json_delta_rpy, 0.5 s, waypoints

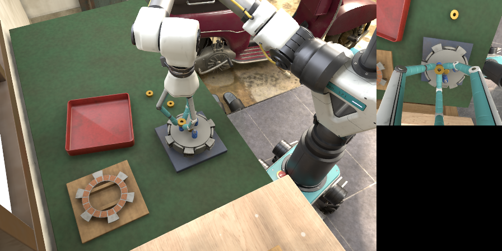R 484 -270 101, 0 0 -100, -80 59 0, 18, tips 0 -15 199, 13 8 199, -13 7 199. Camera 808 129 787, -39 -44 -81, -77 64 2

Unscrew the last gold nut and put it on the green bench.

{"arm": {"position": {"x": -0.3, "y": 0.3, "z": 0.6}, "rotation": {"roll": 0.2, "pitch": 0.1, "yaw": 75.4}, "grip": 0.02, "thumb": {"thumb_x": 0.0, "thumb_y": 18.1, "thumb_z": -6.4}, "index": {"index_x": -22.0, "index_y": -14.1, "index_z": -10.0}, "middle": {"middle_x": 21.6, "middle_y": -11.9, "middle_z": -9.0}}}
